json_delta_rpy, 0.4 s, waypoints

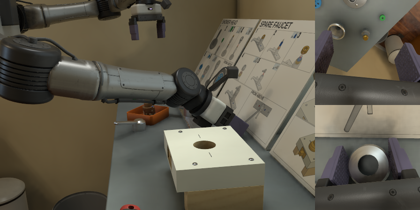R 710 -343 26, 78 13 -61, 17 -99 1, 58. L 537 73 227, 3 -6 -100, -89 -45 0, 94. Camera 465 -1090 294, 8 96 -26, 99 -9 -4

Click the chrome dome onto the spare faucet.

{"right": {"position": {"x": -6.1, "y": 15.4, "z": 51.3}, "rotation": {"roll": 0.0, "pitch": -0.1, "yaw": 1.0}, "grip": 0.51}}
